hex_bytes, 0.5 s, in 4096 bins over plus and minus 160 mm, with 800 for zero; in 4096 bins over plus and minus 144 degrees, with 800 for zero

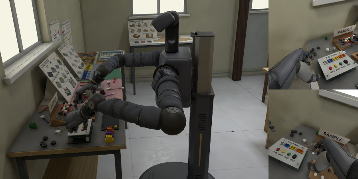R -294 560 1258, -2 93 -37, -100 -5 -7, 29, tips 15 16 124, 15 78 125, 6 43 74, -10 40 66, -22 39 60. L -279 557 1033, -7 88 46, 100 5 6, 36, tips 15 -12 125, 16 -84 127, 6 -43 82, -10 -40 66, -21 -39 59. Base. Camera 659, -1 35 94, 100 4 0

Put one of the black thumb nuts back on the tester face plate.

800800800800800800B1D8008008008008008008008008008008008008008008008008008008008008000007FE8D27E784A73C7EA80C52896A800800800800800800800800800
